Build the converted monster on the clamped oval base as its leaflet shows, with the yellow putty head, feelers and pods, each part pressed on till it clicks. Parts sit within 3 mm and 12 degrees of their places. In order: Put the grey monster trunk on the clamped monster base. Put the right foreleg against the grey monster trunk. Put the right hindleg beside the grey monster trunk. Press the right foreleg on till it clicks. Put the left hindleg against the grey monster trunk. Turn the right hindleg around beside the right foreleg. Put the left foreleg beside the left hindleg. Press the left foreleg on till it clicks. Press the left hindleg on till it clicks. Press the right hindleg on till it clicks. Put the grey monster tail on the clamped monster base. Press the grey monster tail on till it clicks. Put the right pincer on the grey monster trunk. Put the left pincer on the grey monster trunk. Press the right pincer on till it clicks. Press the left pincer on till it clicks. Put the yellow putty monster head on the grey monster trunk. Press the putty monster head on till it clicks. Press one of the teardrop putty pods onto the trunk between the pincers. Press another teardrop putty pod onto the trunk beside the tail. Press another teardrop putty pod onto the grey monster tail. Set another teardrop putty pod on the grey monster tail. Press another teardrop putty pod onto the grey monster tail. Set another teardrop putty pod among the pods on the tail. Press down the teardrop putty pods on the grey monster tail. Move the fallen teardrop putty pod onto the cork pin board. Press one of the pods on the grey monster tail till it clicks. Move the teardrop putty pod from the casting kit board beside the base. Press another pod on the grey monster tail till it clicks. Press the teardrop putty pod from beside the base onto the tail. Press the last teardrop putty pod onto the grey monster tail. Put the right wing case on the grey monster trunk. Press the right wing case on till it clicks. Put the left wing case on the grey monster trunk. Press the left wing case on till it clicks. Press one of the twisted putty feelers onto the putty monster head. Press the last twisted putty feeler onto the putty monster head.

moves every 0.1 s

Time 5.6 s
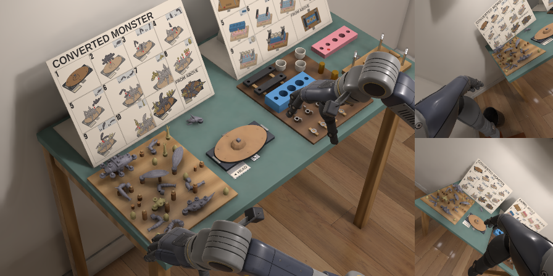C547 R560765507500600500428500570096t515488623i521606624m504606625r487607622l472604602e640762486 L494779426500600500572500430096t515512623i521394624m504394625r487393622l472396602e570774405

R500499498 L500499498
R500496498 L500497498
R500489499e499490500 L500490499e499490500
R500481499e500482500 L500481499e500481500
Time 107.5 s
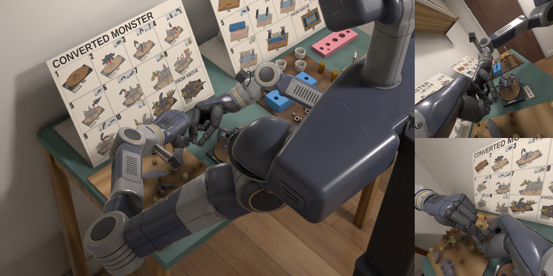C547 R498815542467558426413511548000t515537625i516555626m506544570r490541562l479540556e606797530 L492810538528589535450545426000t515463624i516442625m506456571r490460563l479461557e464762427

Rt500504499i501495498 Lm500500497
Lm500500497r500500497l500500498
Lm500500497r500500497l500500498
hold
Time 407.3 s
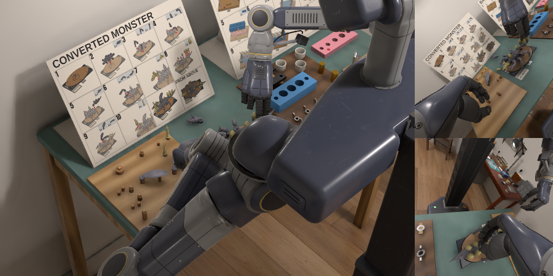C547 R539810565500600502493502400001t516541622i523557624m506557623r490540565l479539558e611746581 L499801501501600500539499408012t515466625i524440625m506440625r490460566l478461559e471764409

Rl500500501
Rt500496501
R501500499
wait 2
R501500499
hold
R501501500
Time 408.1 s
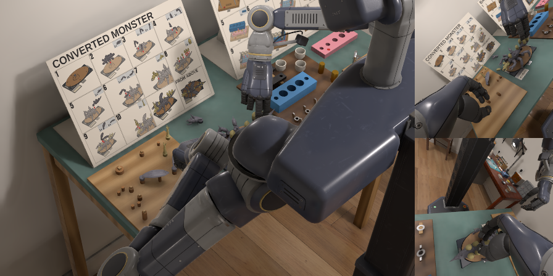C547 R539811565500600502493502400013t515533625i523561626m506561625r490540566l479539560e611746581 L499801501501600500539499408012t515466625i524440625m506440625r490460566l478461559e471764409

hold
R501501499
R500501499
R500501499
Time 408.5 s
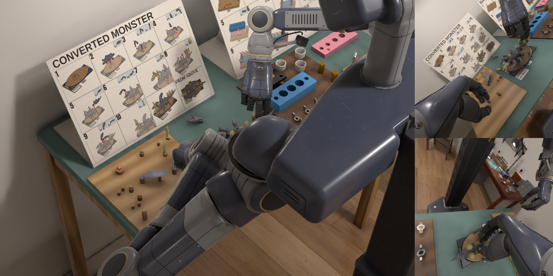C547 R539812565500600502493502400013t515533625i523561626m506561625r490540566l479539560e610746581 L499801501501600500539499408012t515466625i524440625m506440625r490460566l478461559e471764409

R501501500
R501502500
R501502500
R501502499
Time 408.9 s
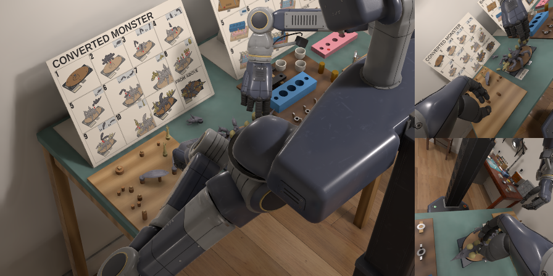C547 R539813565500600502493502400013t515533625i523561626m506561625r490540566l479539560e610747580 L499801501501600500539499408012t515466625i524440625m506440625r490460566l478461559e471764409

R501502499e498497501
R501502500
R500502500
R500502499
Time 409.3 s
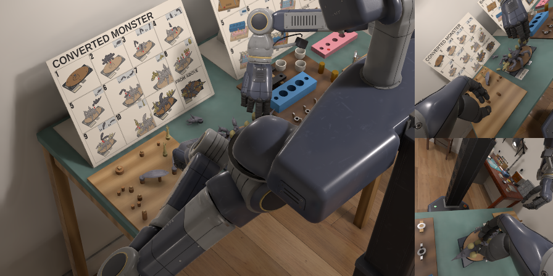C547 R539814566500600502493502400013t515533625i523561626m506561625r490540566l479539560e610746581 L499801501501600500539499408012t515466625i524440625m506440625r490460566l478461559e471764409

R501502499
R501503500
R501503500
R501503499
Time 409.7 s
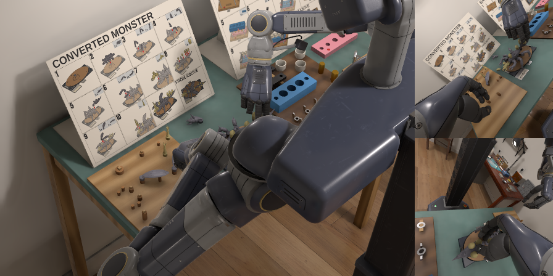C547 R539815566500600502493502400013t515533625i523561626m506561625r490540566l479539560e610747580 L499801501501600500539499408012t515466625i524440625m506440625r490460566l478461559e471764409

R501503499
R500503499
R500502499
R501502499
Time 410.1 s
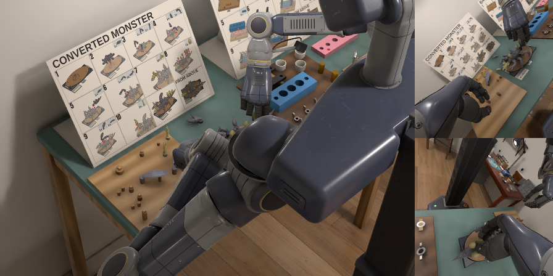C547 R539816566500600502493502400013t515533625i523561626m506561625r490540566l479539560e610748580 L499801501501600500539499408012t515466625i524440625m506440625r490460566l478461559e471764409

R501502499
R501502500
hold
hold
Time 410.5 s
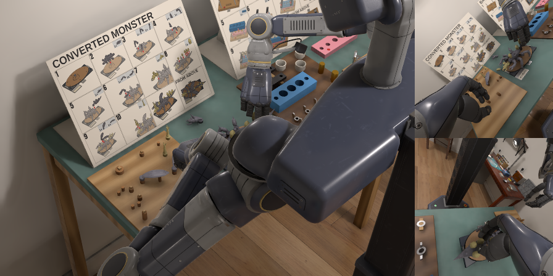C547 R539817566500600502493502400013t515533625i523561626m506561625r490540566l479539560e610748580 L499801501501600500539499408012t515466625i524440625m506440625r490460566l478461559e471764409

Rt500502500i500498500m500499500
Rt500506500i500494500m500495500
Rt500506500
Rt500506500m500499500
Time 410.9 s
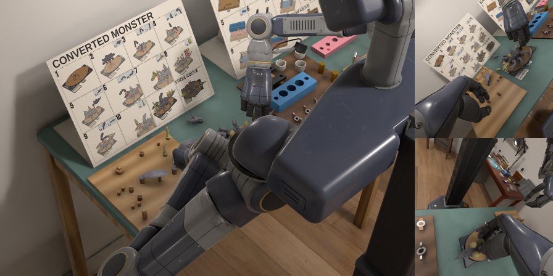C547 R539817566500600502493502400008t515535625i524558626m506559626r490540566l479539560e610748580 L499801501501600500539499408012t515466625i524440625m506440625r490460566l478461559e471764409

Rt500505498i499497498m500498498r500500499
Rt501507497i499496498m500497498r500500497l500500498
Rl501500497
Rt501505498i500497499m500498499r500500497
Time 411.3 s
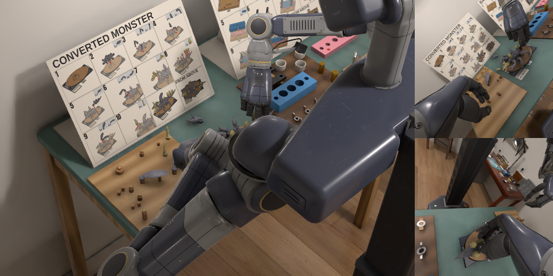C547 R539817566500600502493502400006t515537624i524557626m507558625r490540564l479539558e610748580 L499801501501600500539499408012t515466625i524440625m506440625r490460566l478461559e471764409

Rt501504499r500500497l501501498
Rl500501498
Ri499497499r499501498
hold
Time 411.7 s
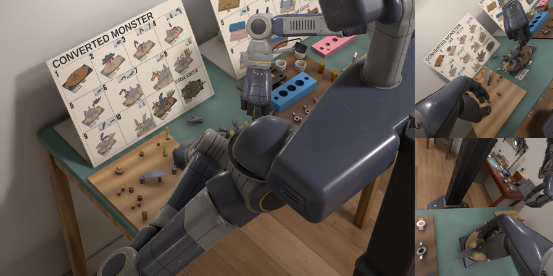C547 R539817566500600502493502400006t515536625i524557626m507558625r490540561l479540555e610748580 L499801501501600500539499408012t515466625i524440625m506440625r490460566l478461559e471764409

hold
R501501499t501507498i499496499m499497499
R501502499t502512496i499494498m499495498r500501499l500500499
R501503499t502516494i498492497m499493497r500501498l500501498
